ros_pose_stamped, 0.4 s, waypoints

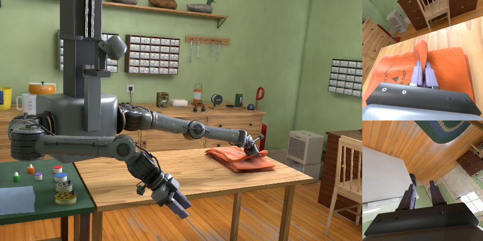R 671 14 178, 43 57 -70, -55 78 30, 37. L 241 1057 78, -11 83 -55, 78 -27 -56, 10. Base. Camera 1425 -764 692, -70 68 -20, 69 72 7
right_pose: {position: {x: 0.6710, y: 0.0140, z: 0.1778}, orientation: {x: -0.225, y: 0.895, z: 0.242, w: 0.299}}
right_gripper: {position: 0.0365}
left_pose: {position: {x: 0.2406, y: 1.0568, z: 0.0779}, orientation: {x: -0.779, y: -0.407, z: -0.165, w: 0.447}}
left_gripper: {position: 0.0097}
base: {forward: 0.0000, left: 0.0000, turn_left: 0.000}

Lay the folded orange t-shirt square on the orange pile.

right_pose: {position: {x: 0.6713, y: 0.0141, z: 0.1783}, orientation: {x: -0.225, y: 0.895, z: 0.242, w: 0.300}}
left_pose: {position: {x: 0.2406, y: 1.0571, z: 0.0782}, orientation: {x: -0.779, y: -0.407, z: -0.165, w: 0.448}}
left_gripper: {position: 0.0197}
